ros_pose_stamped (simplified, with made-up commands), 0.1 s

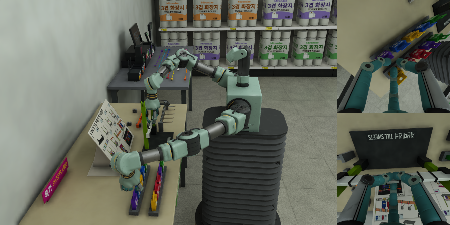R 526 6 166, 4 3 -100, 48 87 4, 2, tips 0 -8 143, 5 0 145, -12 6 146. L 497 558 132, 3 -49 -87, 5 -87 49, 15, tips 0 16 146, 13 -7 146, -13 -8 146. Base. Camera 128 1670 1052, 16 -89 -44, -99 -16 -3
right_pose: {position: {x: 0.5264, y: 0.0059, z: 0.1664}, orientation: {x: 0.249, y: 0.968, z: 0.018, w: 0.018}}
right_gripper: {position: 0.0020}
right_thumb: {thumb_x: 0.0000, thumb_y: -0.0084, thumb_z: 0.1430}
right_index: {index_x: 0.0054, index_y: -0.0002, index_z: 0.1447}
right_middle: {middle_x: -0.0118, middle_y: 0.0058, middle_z: 0.1458}
left_pose: {position: {x: 0.4966, y: 0.5580, z: 0.1318}, orientation: {x: 0.967, y: 0.030, z: 0.007, w: 0.252}}
left_gripper: {position: 0.0148}
left_thumb: {thumb_x: 0.0000, thumb_y: 0.0156, thumb_z: 0.1465}
left_index: {index_x: 0.0133, index_y: -0.0074, index_z: 0.1464}
left_middle: {middle_x: -0.0134, middle_y: -0.0075, middle_z: 0.1464}
base: {forward: 0.0000, left: 0.0000, turn_left: 0.000}

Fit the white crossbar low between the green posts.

right_pose: {position: {x: 0.5251, y: 0.0061, z: 0.1592}, orientation: {x: 0.250, y: 0.968, z: 0.019, w: 0.019}}
right_gripper: {position: 0.0284}
right_thumb: {thumb_x: 0.0000, thumb_y: 0.0118, thumb_z: 0.1286}
right_index: {index_x: -0.0256, index_y: -0.0142, index_z: 0.1158}
right_middle: {middle_x: 0.0217, middle_y: -0.0124, middle_z: 0.1170}
left_pose: {position: {x: 0.4965, y: 0.5582, z: 0.1321}, orientation: {x: 0.967, y: 0.030, z: 0.008, w: 0.252}}
left_gripper: {position: 0.0152}
left_thumb: {thumb_x: 0.0000, thumb_y: 0.0157, thumb_z: 0.1465}
left_index: {index_x: 0.0135, index_y: -0.0077, index_z: 0.1466}
left_middle: {middle_x: -0.0136, middle_y: -0.0078, middle_z: 0.1465}
base: {forward: 0.0000, left: -0.0001, turn_left: 0.000}
